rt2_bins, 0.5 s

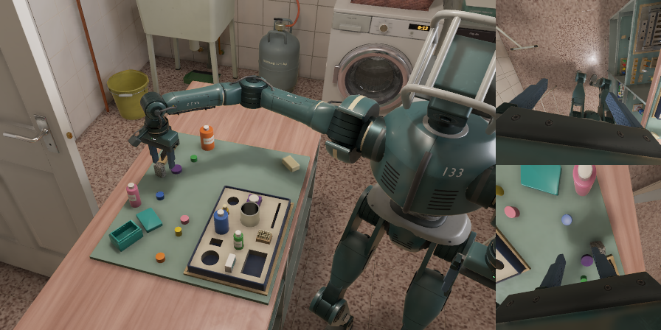R 306 -698 111, 1 1 -100, 15 -99 -1, 51. L 362 206 279, 0 0 -100, 0 -100 0, 110. Base. Camera 962 113 1024, -59 -44 -68, -59 81 -1

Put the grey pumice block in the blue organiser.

0 115 96 105 128 128 115 137 128 128 128 128 128 128 0 128 128 128
